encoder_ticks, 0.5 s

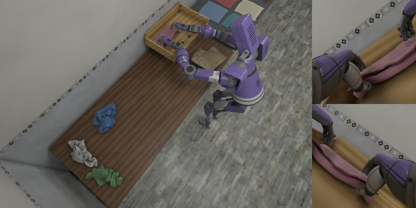R joints 88 19 -52 66 18 -35 36, 782 -76 200, 57 13 -81, 79 19 58, 46, tips 15 16 124, 21 77 125, 4 77 125, -12 76 122. L joints 104 27 -84 70 12 -43 75, 778 111 201, 57 -2 -82, -82 3 -57, 46, tips 15 -16 124, 21 -77 125, 4 -76 125, -13 -76 122. Torso joints 424. Base. Camera 54 1150 1583, 24 -33 -91, -78 -63 2
3053,2267,1454,2795,2257,1647,2463,46,15,16,124,21,77,125,4,77,125,-12,76,122,3228,2352,1095,2844,2183,1563,2900,46,15,-16,124,21,-77,125,4,-76,125,-13,-76,122,424,0,0,2048

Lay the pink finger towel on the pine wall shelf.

3057,2266,1453,2790,2262,1648,2461,44,15,17,124,21,76,125,4,77,125,-12,77,121,3229,2350,1095,2840,2186,1565,2898,45,15,-17,124,21,-77,125,4,-76,125,-13,-77,122,424,0,0,2048
